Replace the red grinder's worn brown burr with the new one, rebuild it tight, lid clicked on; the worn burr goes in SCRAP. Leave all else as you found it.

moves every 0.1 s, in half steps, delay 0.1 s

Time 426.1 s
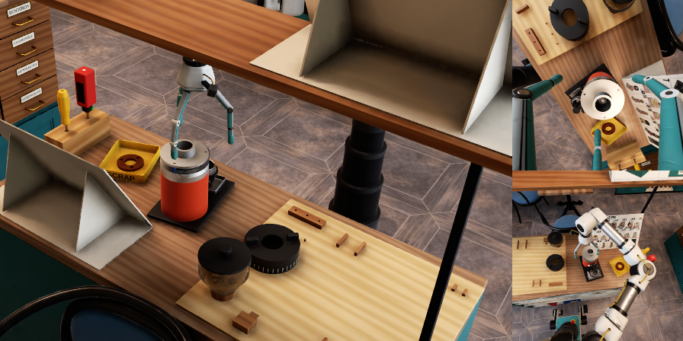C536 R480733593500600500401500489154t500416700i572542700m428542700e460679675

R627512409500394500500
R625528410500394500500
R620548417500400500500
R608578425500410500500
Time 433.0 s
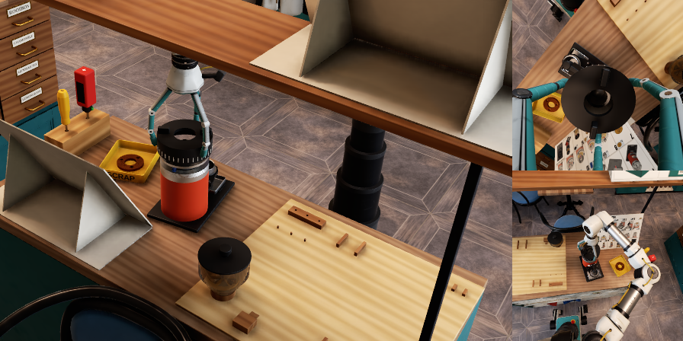C536 R470738601500600500468500405126t500432699i561536699m440536699e458681688

hold
hold
R504496500
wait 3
R504496502
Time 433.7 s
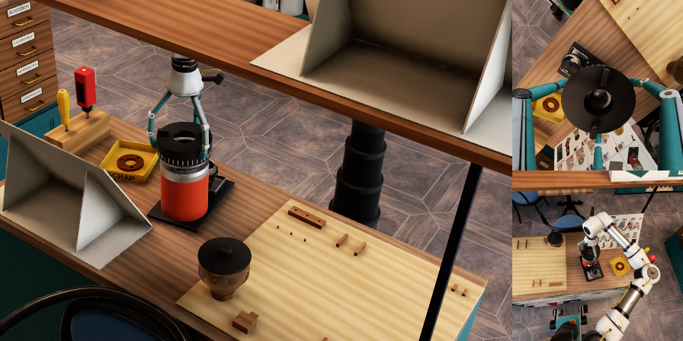C536 R470739601500600500468500405126t500432699i561536699m440536699e458681688

R504500502
R504506500
R504510500
R504510500i455472496m544473496
R504510502
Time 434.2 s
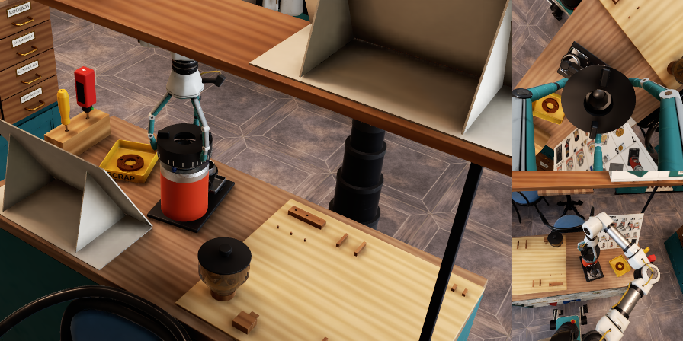C536 R470741601500600500468500405126t500432699i561536699m440536699e458682688

R504510502
R502512501
R502512501
R504512500
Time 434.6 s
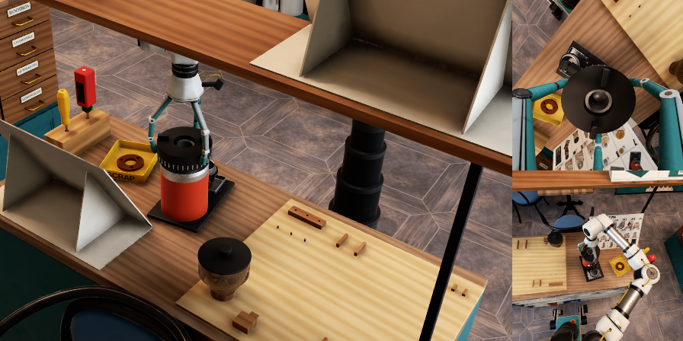C536 R470743601500600500468500405126t500432699i561536699m440536699e458683688

R504510502
R504510502
R504510502
R504512502
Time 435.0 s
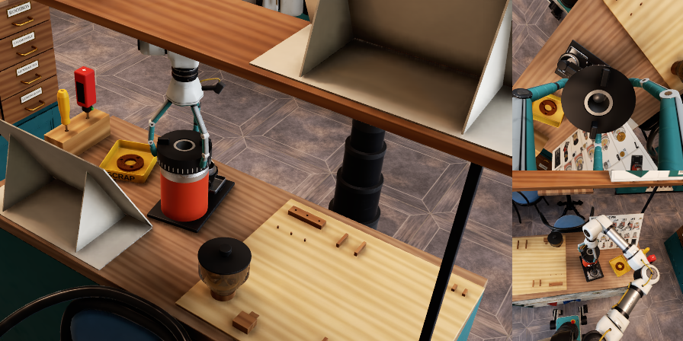C536 R469745601500600500468500405126t500432699i561536699m440536699e458683689

R504512500
R504512500
R504516500500500500500
hold
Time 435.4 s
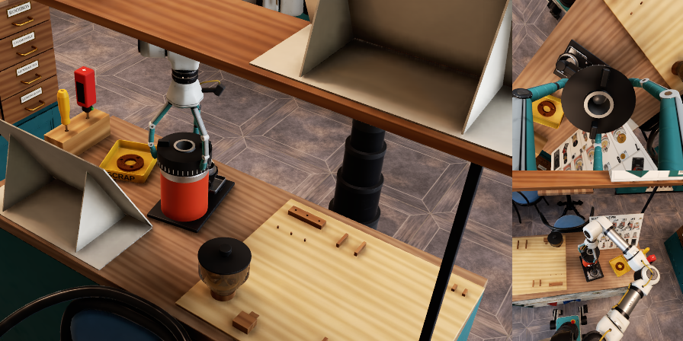C536 R470748601500600500468500405126t500432699i560537699m440536699e458684689

hold
hold
Rt500534499i457472496m543474496
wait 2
R504506502500524500500
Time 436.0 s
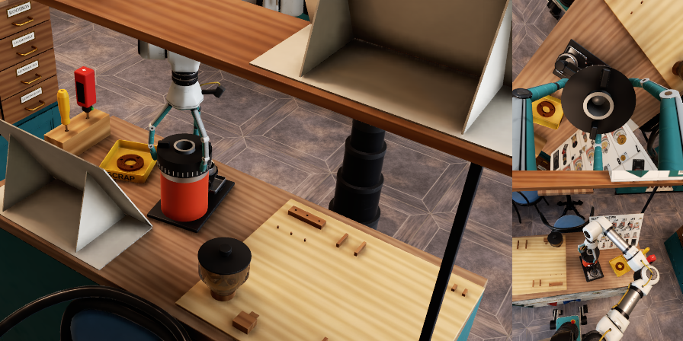C536 R470748601500600499468499405127t500432699i560537699m440536699e458684689

R504506502500550500500e499496502
R504506502500590500500t500533500i457474497
R504506502500618500500
R502506501500640500500
